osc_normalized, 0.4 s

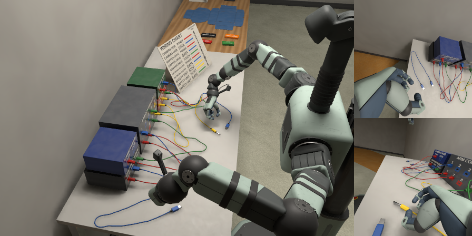R 404 -351 861, -47 33 -82, 58 82 0, 11, tips 14 23 90, 14 56 91, 6 36 62, -8 34 55. L 477 315 1152, -11 -84 -53, -64 -35 69, 15, tips 14 -20 90, 14 -58 92, 5 -36 63, -8 -34 55. Base. Camera 314 839 1867, 18 -74 -65, -97 -23 -1

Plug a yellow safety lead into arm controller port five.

[0.080, 0.125, -0.267, -0.001, 0.007, 0.011, 0.72, -0.006, -0.028, 0.013, -0.006, 0.027, 0.013, -0.006, 0.000, 0.006, 0.000, 0.000, 0.013, 0.002, 0.003, -0.001, 0.000, 0.000, 0.000, 0.65, 0.000, 0.000, 0.000, 0.000, 0.000, 0.000, 0.000, 0.000, 0.000, 0.000, 0.000, 0.000, 0.000, 0.000, 0.000]
